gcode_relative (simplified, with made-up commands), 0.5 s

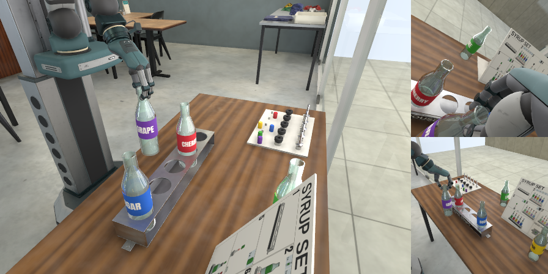R 565 -186 248, 0 0 -100, 93 -37 0, 18, tips 16 32 123, 24 66 125, 6 65 125. Base. Camera 1012 -665 506, -39 75 -54, 89 46 -1

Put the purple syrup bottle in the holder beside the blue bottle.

G91 G1 X64.0 Y-60.8 Z36.5 A0.1 B-0.4 C-3.2 S3.4
M100 (thumb) -0.6 -4.4 2.2
M100 (index) 0.7 2.3 0.2
M100 (middle) 0.2 2.7 0.3
